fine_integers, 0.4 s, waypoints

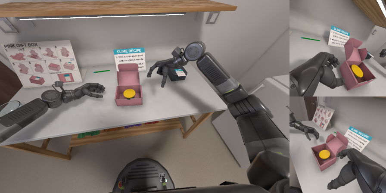R 519 -96 984, -24 35 -90, 82 58 0, 92, tips 15 -7 124, 24 100 125, 6 101 125, -10 40 66, -21 39 59. L 530 230 895, 0 -89 -46, -100 0 0, 47, tips 15 -16 125, 21 -79 125, 4 -76 125, -13 -75 121, -28 -77 109. Base. Head -4 45. Camera 112 -5 1334, 64 -5 -77, -7 -100 1
51901,-9604,98414,-12557,-24331,-2845,9231,1485,-681,12434,2395,10006,12525,591,10094,12536,-969,4010,6589,-2150,3936,5941,52963,22951,89476,15466,-15521,9435,4652,1478,-1612,12519,2118,-7896,12524,441,-7632,12519,-1270,-7539,12137,-2793,-7666,10875,0,0,0,-684,7936

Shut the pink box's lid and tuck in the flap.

51905,-9567,98401,-12555,-24339,-2836,9236,1519,-721,12452,2363,10045,12523,592,10108,12538,-971,4015,6573,-2119,3927,5854,52982,22969,89454,15472,-15519,9424,9600,1366,3522,10767,2121,-13008,10716,376,-12897,10985,-1278,-12879,10610,-3167,-12156,8775,-1,11,2,-668,7944
